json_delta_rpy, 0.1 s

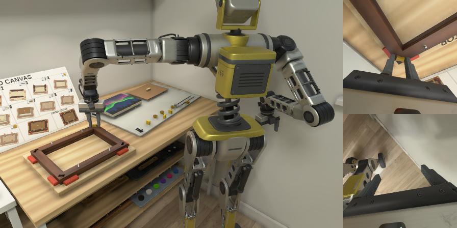R 113 -307 -15, -1 -20 -98, 11 -97 20, 110. L 216 573 58, 0 0 -100, 14 99 0, 28. Base. Camera -822 446 637, 86 -21 -46, -22 -98 4

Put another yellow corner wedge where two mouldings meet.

{"left": {"position": {"x": 0.0, "y": -0.2, "z": 8.0}}}
